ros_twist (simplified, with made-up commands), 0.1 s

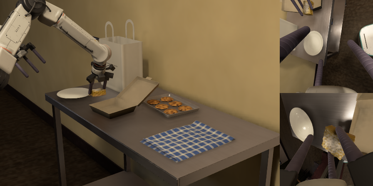R 665 -222 95, 21 43 -88, 59 -77 -24, 72. L 508 56 193, 25 -62 -74, -95 -3 -30, 116. Camera -696 -1555 688, 76 58 -31, 60 -80 -2

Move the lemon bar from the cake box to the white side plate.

right_twist: {linear: {x: 0.061, y: 0.222, z: -0.002}, angular: {x: -0.04, y: 0.02, z: -0.09}}
right_gripper: {position: 0.072}
left_twist: {linear: {x: 0.000, y: 0.000, z: 0.000}, angular: {x: 0.00, y: 0.00, z: 0.00}}
left_gripper: {position: 0.116}
